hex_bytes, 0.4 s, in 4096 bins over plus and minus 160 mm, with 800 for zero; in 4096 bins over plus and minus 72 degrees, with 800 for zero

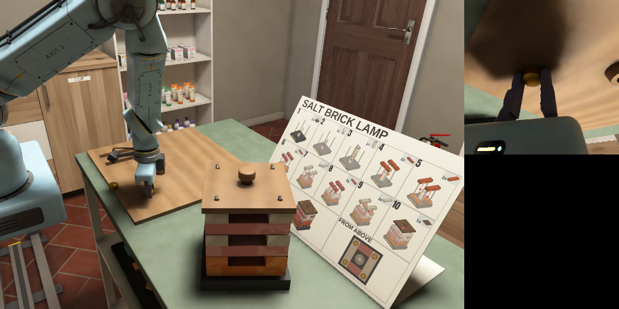R -209 519 805, 0 100 0, -8 0 100, 25. Base. Camera 544, 1 46 89, 100 -2 0

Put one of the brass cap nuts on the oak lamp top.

7D47BB6827FF7FF74DCA4800800800
